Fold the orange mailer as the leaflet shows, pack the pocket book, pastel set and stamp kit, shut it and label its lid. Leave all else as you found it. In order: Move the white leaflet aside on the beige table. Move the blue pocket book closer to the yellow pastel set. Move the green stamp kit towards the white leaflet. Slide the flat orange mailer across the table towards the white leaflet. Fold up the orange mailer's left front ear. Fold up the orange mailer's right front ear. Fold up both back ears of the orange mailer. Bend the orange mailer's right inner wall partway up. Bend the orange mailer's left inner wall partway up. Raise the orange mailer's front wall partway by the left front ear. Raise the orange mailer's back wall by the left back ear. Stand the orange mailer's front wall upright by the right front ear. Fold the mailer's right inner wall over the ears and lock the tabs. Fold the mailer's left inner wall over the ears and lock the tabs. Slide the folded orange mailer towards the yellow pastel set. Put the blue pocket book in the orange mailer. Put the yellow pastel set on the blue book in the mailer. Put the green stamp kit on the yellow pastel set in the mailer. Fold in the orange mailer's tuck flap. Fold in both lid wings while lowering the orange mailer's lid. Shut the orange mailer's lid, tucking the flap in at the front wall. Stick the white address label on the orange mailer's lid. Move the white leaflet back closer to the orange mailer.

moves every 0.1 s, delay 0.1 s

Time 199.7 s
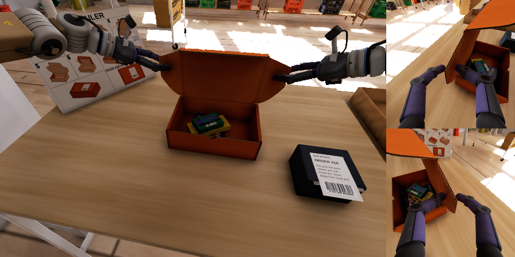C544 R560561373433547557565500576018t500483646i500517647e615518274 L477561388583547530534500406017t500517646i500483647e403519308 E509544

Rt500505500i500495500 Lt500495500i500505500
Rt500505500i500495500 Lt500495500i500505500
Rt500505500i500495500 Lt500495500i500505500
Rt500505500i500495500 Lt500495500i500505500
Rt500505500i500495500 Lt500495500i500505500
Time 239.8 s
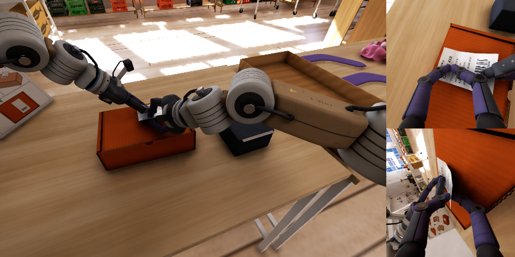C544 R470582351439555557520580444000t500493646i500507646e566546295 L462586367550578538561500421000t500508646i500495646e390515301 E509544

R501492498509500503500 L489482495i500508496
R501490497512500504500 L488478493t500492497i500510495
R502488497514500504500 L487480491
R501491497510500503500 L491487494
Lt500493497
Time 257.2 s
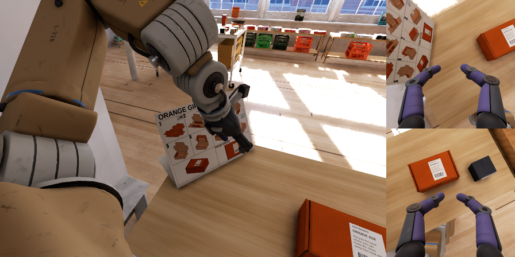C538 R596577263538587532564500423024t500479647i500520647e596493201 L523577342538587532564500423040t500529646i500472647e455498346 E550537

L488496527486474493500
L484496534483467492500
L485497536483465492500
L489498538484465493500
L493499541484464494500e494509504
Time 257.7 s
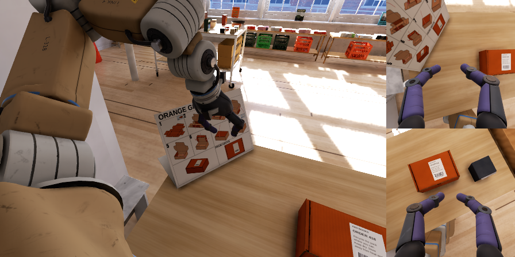C538 R596577263538587532564500423024t500479647i500520647e596494200 L518576355535590528589478460040t500529646i500472647e444506349 E550537

L497500543485463495500e504505503
L500500545486463495500e511503503
L499500545485463495500e515503504
L498499544484464494500
L495500541484465492500
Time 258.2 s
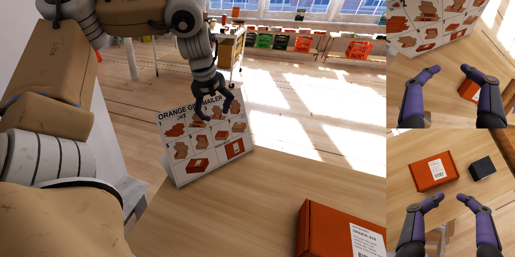C538 R596577262538587532564500423024t500479647i500520647e596493200 L516577378527594521590467528040t500529646i500472647e445510351 E550537

L493500538484466490500
L490499535484466488500
L488498534483466487500
L487498533483467486500
L487498532484468486500
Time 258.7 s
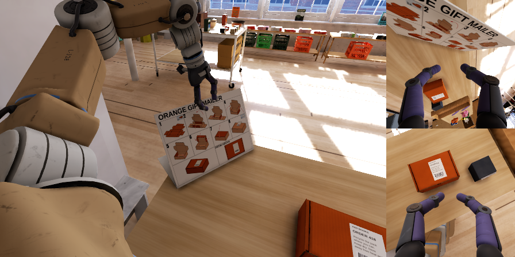C538 R596577262538587532564500423024t500479647i500520647e596494200 L512577398535593510549473583040t500529646i500472647e448514353 E550537

L487498532485467487500
L488498532486466487500
L490499532486465487500
L490501531486465488500
L491502530486465488500e522513503
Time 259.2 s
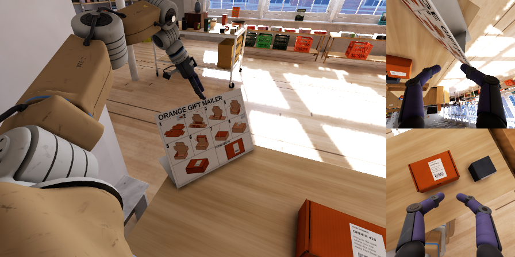C538 R596577262538587532564500423024t500479647i500520647e596494200 L506577415551585510488496599040t500529646i500472647e452520355 E550537

L492503527487467489500e520514502
L495502516492479493500e513510501
L497500505497491497500
hold
hold
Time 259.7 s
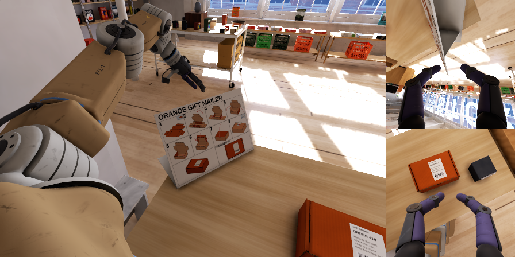C538 R596577262538587532564500423024t500479647i500520647e596493200 L503579427557580519448518583040t500529646i500472647e459525356 E550537

hold
hold
L501498496
hold
hold
hold
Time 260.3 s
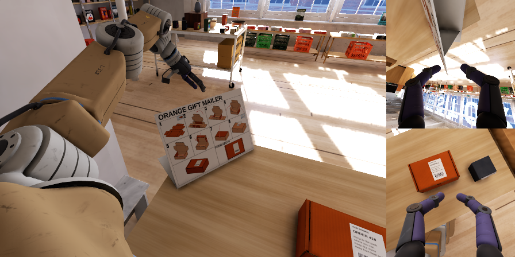C538 R596577262538587532564500423024t500479647i500520647e596494200 L504579427557580519448518583040t500529646i500472647e459525356 E550537

L503510493500501500500
L506520489
L507524487
L505520487
L505519486
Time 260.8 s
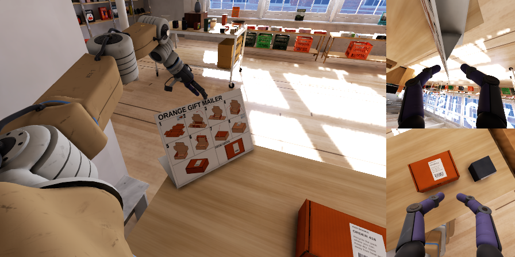C538 R596577262538587532564500423024t500479647i500520647e596493200 L506587424557580519448518584040t500529646i500472647e454529357 E550537

L505517486
L504510490
L502503494
hold
hold
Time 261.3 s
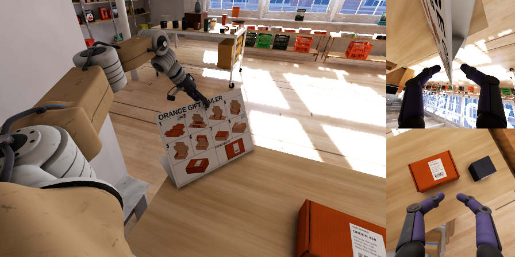C538 R596577262538587532564500423024t500479647i500520647e597494200 L508593421557580519448518584040t500529646i500472647e446536357 E550537

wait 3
L500498498
hold
hold
L499498497
hold
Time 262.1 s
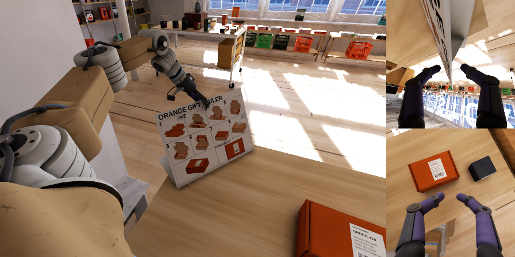C538 R596577262538587532564500423024t500479647i500520647e596494200 L508593421557580519448518584040t500529646i500472647e446536357 E550537

Lt500495500i500506500
hold
Lt500495500
Lt500495500i500506500
Lt500495500i500506500
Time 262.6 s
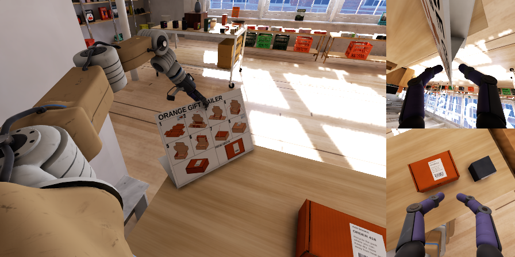C538 R596577262538587532564500423024t500479647i500520647e596494200 L508593421557580519448518584030t500524646i500477647e446536357 E550537

Lt500495500
Lt500495500i500506500
Lt500495500i500506500
Lt500495500i500506500
Lt500495500i500506500
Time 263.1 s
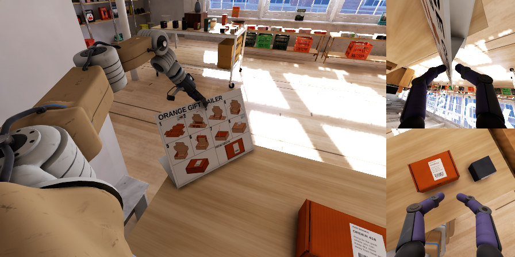C538 R596577262538587532564500423024t500479647i500520647e596494200 L508593421557580519448518584015t500516646i500485647e446536357 E550537

Lt500495500i500501500
Lt500495500
Lt500495500i500500499
Lt500495500
Lt500497498i500507497
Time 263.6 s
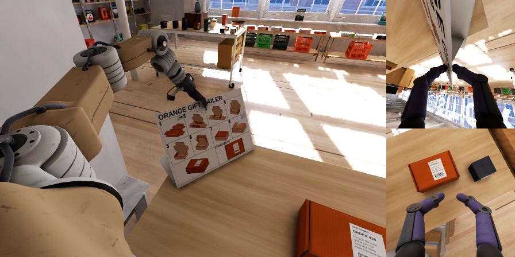C538 R596577262538587532564500423024t500479647i500520647e596494200 L508593421558580518448518584006t500509646i500486647e446536357 E550537

Lt500492495i500518492
Lt500486491i500528486
Li500523489
hold
Lt500485491i500523488
Lt500483491i500525487
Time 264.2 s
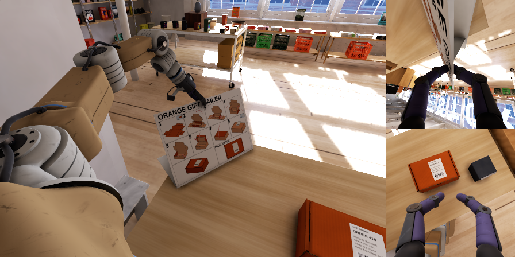C538 R596577262538587532564500423024t500479647i500520647e596494200 L508593421558580518448518584000t500506645i500491645e446536357 E550537

Lt500481489i500528484
Lt500480488i500529483
hold
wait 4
L502497495
L505494490
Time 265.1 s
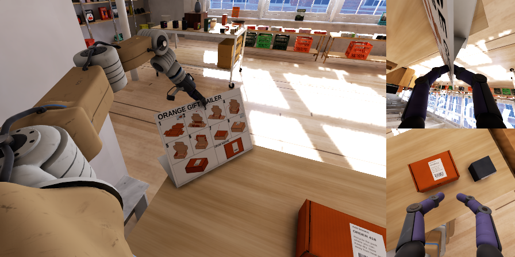C538 R596577262538587532564500423024t500479647i500520647e597494200 L508593421558580518448518584000t500506645i500491645e446535357 E550537

L508491484
L510489480
L511489478e489498498
L512488477e492497498
L513488477e495498499
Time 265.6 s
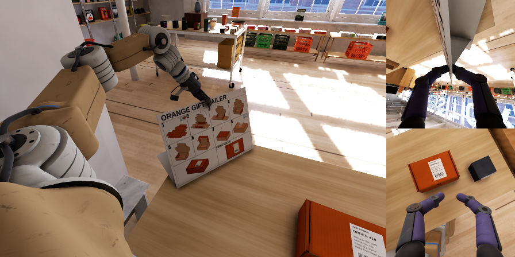C538 R596577262538587532564500423024t500479647i500520647e597494200 L512589413557580519448517584000t500505644i500492645e440535356 E550537

L513488478e499497499
L511485481
L507481486
L504477490
L501474494
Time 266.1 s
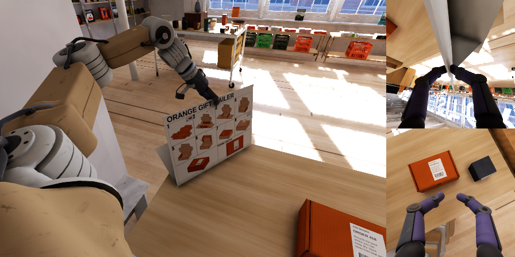C538 R596577262538587532564500423024t500479647i500520647e596493200 L518582404557580519448518584000t500504644i500491645e437533356 E550537

L500479497
L500487498
hold
hold
hold
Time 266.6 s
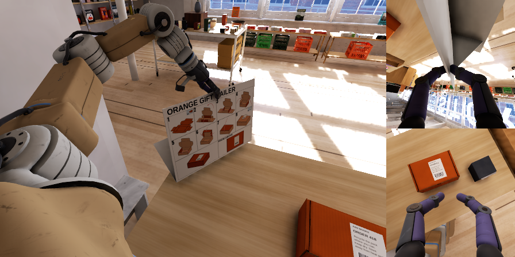C538 R596577262538587532564500423024t500479647i500520647e596493200 L518576404557580519448518584000t500504644i500491646e439530356 E550537

Lt500482490i500530482
hold
L500498499
hold
hold
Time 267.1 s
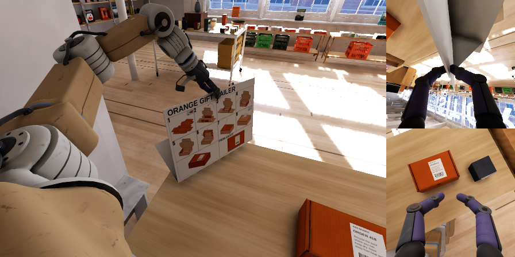C538 R596577262538587532564500423024t500479647i500520647e596493200 L518576404557580519448518584000t500504644i500491646e439530356 E550537

hold
L502497478500512500500
L504497460500523500500
L505497451501529500500
L505498450500529500500e499494499
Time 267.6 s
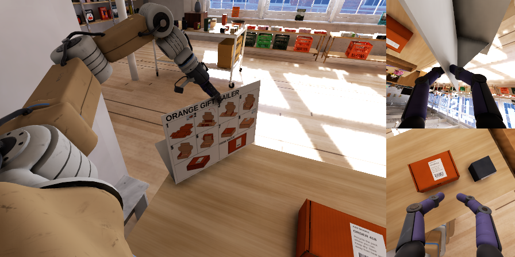C538 R596577262538587532564500423024t500479647i500520647e596493200 L519576394560580507466517592000t500504644i500491646e438531355 E550537

L506498449500530500500e501490499
L506497450500529500500e506490500
L506498450500529500500e510492501
L506498451499529500500e513489501
L506499455499527500500e515488501
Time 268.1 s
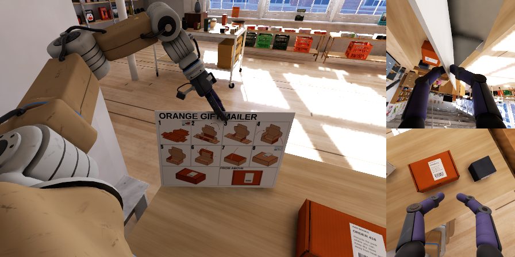C538 R596577262538587532564500423024t500479647i500520647e596493200 L522576369556580477515517597000t500504644i500491646e438528355 E550537

L505500462500522500500
L502507476500513500500
L500514491
L499518498
L500517501500500500500
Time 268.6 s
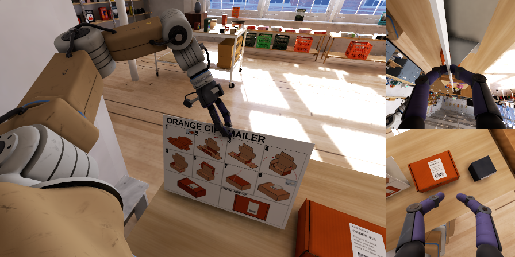C538 R596577262538587532564500423024t500479647i500520647e596493200 L524581357548580463540517590000t500504644i500491646e441526356 E550537

L503512506
L506507512
L508506515
L508508515
L508509515
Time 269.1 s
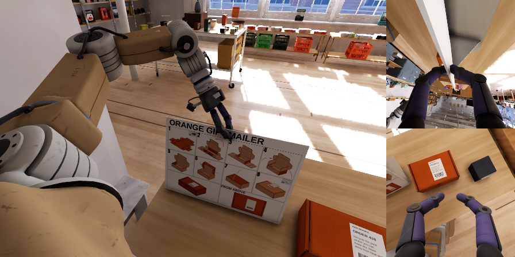C538 R596577262538587532564500423024t500479647i500520647e596494200 L526586363548579463540518590000t500504644i500491646e446528357 E550537

L508509515
L508510513t500483490i500530481
L508511513
L507512513
L506511512i500529483
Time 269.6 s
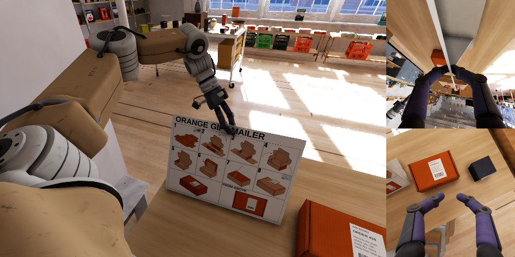C538 R596577262538587532564500423024t500479647i500520647e597494200 L530590372548579463540518590000t500506644i500492645e456527357 E550537

L504508506
hold
hold
Lt500480489i500528484
L499498498500500500500
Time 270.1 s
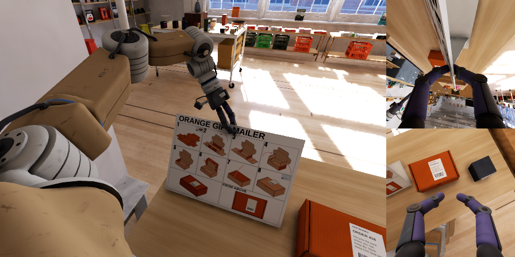C538 R596577262538587532564500423024t500479647i500520647e596493200 L532592375548579463540517590000t500507645i500493645e462528357 E550537

hold
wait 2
L499498498
hold
hold
L500498497
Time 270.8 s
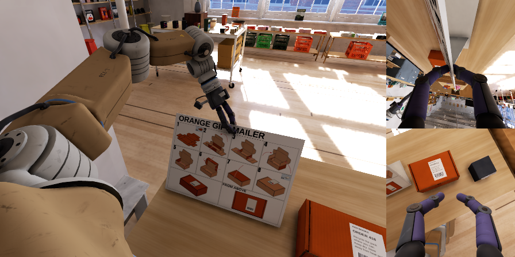C538 R596577262538587532564500423024t500479647i500520647e596493200 L532592375548579463540518590000t500506645i500492645e462527357 E550537

Li500526485
L500499497t500490495i500513494
Lt500501500i500500501
Lt500502500i500498500
Lt500504500i500496500
Lt500512500i500487500
Lt500516500i500485501
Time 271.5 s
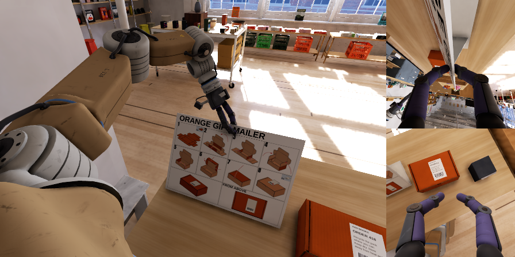C538 R596577262538587532564500423024t500479647i500520647e596493200 L532592375548579463540518590003t500510646i500491645e462527357 E550537

Lt500515500i500489501
hold
Lt500501500
Lt500497500
hold
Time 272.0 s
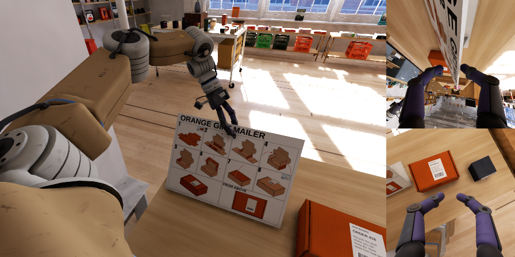C538 R596577262538587532564500423024t500479647i500520647e596493200 L532592375548579463540518590033t500527646i500478646e462527357 E550537

hold
L500494500
L502487504
L504481508
L505477509
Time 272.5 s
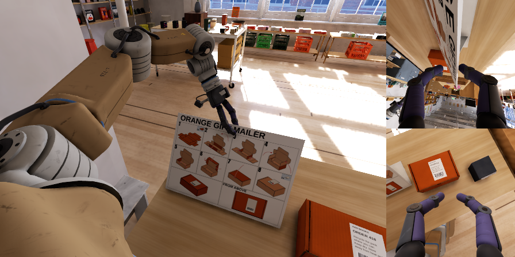C538 R596577262538587532564500423024t500479647i500520647e596493200 L532590376548579463540518590030t500524646i500477646e464526356 E550537

L505476509
L505475509
L503481506501500501500
L501490501
hold
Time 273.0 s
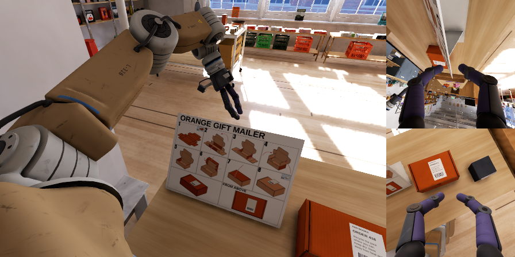C538 R596577262538587532564500423024t500479647i500520647e596493200 L535579382548580463540518590030t500524646i500477646e477520352 E550537

hold
hold
hold
hold
L499499496
hold
